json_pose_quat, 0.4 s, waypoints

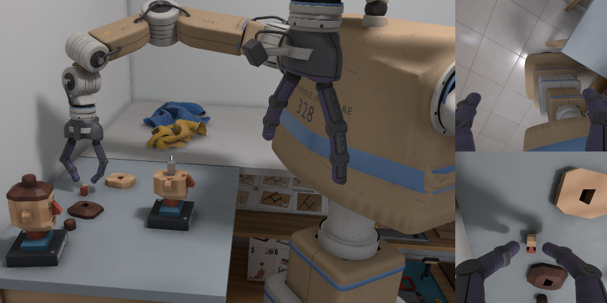R 469 -430 824, 6 9 -99, -84 55 0, 28, tips 0 -23 146, 0 22 147. L 298 178 1099, 0 0 -100, 0 -100 0, 126, tips 0 75 146, 0 -74 147. Base. Camera 623 589 1299, -44 -82 -37, -89 46 4
{"right": {"position": [0.469, -0.430, 0.824], "rotation": [0.048, -0.476, 0.878, 0.024], "gripper": 0.028, "thumb": [0.000, -0.023, 0.146], "index": [0.000, 0.022, 0.147]}, "left": {"position": [0.298, 0.178, 1.099], "rotation": [0.000, 1.000, 0.001, -0.001], "gripper": 0.126, "thumb": [0.000, 0.075, 0.146], "index": [0.000, -0.074, 0.147]}, "base": [0.000, 0.000, 0.000]}

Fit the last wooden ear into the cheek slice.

{"right": {"position": [0.468, -0.429, 0.808], "rotation": [0.048, -0.475, 0.878, 0.024], "thumb": [0.000, -0.020, 0.146], "index": [0.000, 0.020, 0.147]}, "left": {"position": [0.298, 0.178, 1.098], "rotation": [0.001, 1.000, 0.001, 0.000]}, "base": [0.000, 0.000, 0.001]}
